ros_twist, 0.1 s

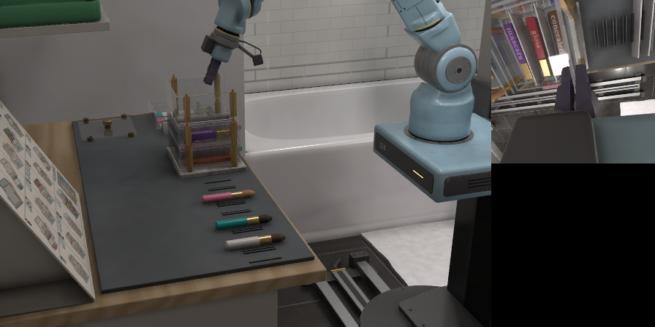R 601 -145 190, 40 -1 -91, -1 -100 0, 3. Base. Camera 967 1447 665, -25 -89 -39, -96 28 -1

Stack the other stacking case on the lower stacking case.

twist: {linear: {x: 0.002, y: 0.004, z: -0.013}, angular: {x: 0.02, y: -0.01, z: 0.00}}
gripper: {position: 0.000}
cmd_vel: {linear: {x: 0.000, y: 0.000}, angular: {z: 0.00}}
